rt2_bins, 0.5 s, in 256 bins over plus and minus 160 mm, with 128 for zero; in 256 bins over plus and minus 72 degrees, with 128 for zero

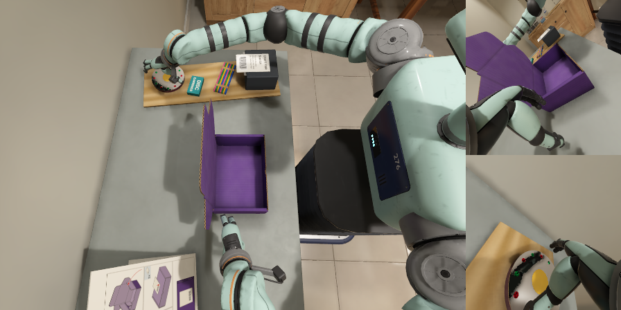R 706 -355 835, 0 -5 -100, 95 -32 2, 81, tips 13 -30 91, 18 109 91, 3 109 92. L 443 180 902, 0 0 -100, -34 94 0, 60, tips 13 -3 105, 18 -75 105, 4 -76 105. Base. Camera 445 182 1533, 1 -33 -94, -100 -3 0

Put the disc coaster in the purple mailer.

0 128 128 114 128 128 128 0 128 128 128 128 128 128 128 128 128 128 128 128 128 128 128 64 128 128 128 128 128 128 128 128 128 128 128 128
